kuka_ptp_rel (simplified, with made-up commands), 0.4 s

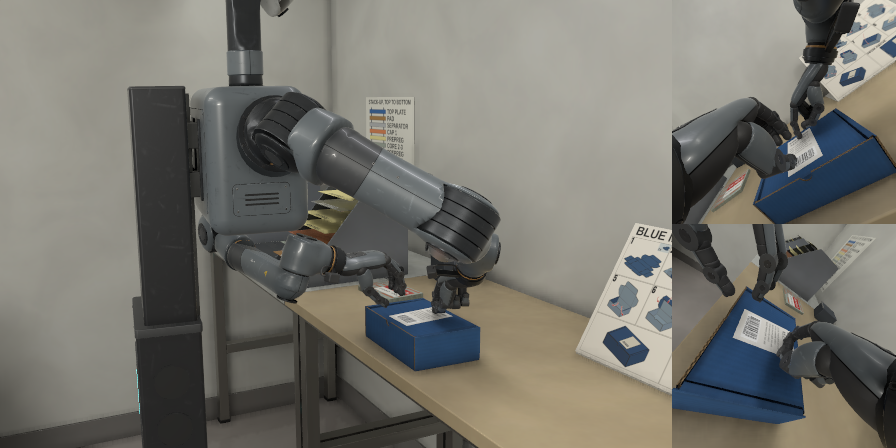R joints 46 51 -75 112 70 -32 -17, 459 9 876, 2 13 -99, 15 98 14, 0, tips 35 77 94, 29 107 122, 6 40 65, -13 38 59. L joints -7 36 -73 123 -67 -81 91, 349 58 929, 54 8 -84, -83 -11 -54, 23, tips 17 -27 123, 25 -66 125, 6 -66 124, -14 -67 121. Torso joints 738. Base. Camera -171 -1299 1344, 28 94 -18, 96 -29 -2

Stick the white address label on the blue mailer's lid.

R: PTP_REL {A1 -2.67, A2 6.74, A3 2.19, A4 7.18, A5 -4.18, A6 0.14, A7 6.14}
R: SET_index({index_x 0.5, index_y 4.1, index_z -1.1})
L: PTP_REL {A1 2.26, A2 -7.24, A3 8.90, A4 6.93, A5 25.72, A6 -6.33, A7 -18.32}
L: GRIP(23.3)
